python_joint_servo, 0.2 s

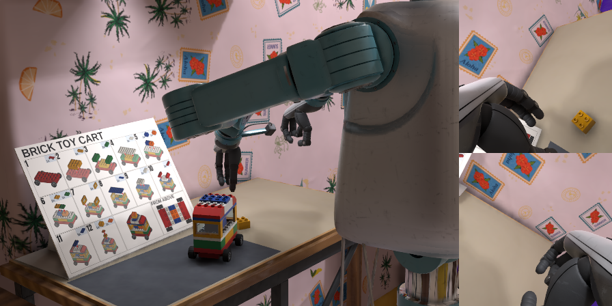R joints 75 44 -85 122 37 -94 96, 461 -185 205, 0 0 -100, 94 -34 0, 17, tips 17 25 106, 17 70 108, 6 43 74. L joints 74 20 -90 88 44 -56 49, 525 2 141, 0 1 -100, -86 51 1, 42, tips 15 -18 124, 24 -76 126, 6 -75 126. Torso joints 382. Base. Camera -529 1146 585, 66 -72 -23, -74 -67 -2
right.servo_j([1.309, 0.772, -1.479, 2.133, 0.650, -1.647, 1.670])
right.gripper.move(0.017)
right.move_thumb(0.017, 0.025, 0.106)
right.move_index(0.017, 0.070, 0.108)
right.move_middle(0.006, 0.043, 0.074)
left.servo_j([1.286, 0.343, -1.563, 1.535, 0.765, -0.978, 0.848])
left.gripper.move(0.042)
left.move_thumb(0.015, -0.018, 0.124)
left.move_index(0.024, -0.076, 0.126)
left.move_middle(0.006, -0.075, 0.126)
torso.move(0.382)
base.move(0.000, 0.000, 0.000)

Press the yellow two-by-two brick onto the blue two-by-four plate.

right.servo_j([1.308, 0.816, -1.470, 2.147, 0.659, -1.630, 1.647])
right.move_thumb(0.017, 0.024, 0.106)
right.move_index(0.017, 0.069, 0.108)
left.servo_j([1.200, 0.184, -1.565, 1.337, 0.633, -0.959, 0.959])
left.gripper.move(0.043)
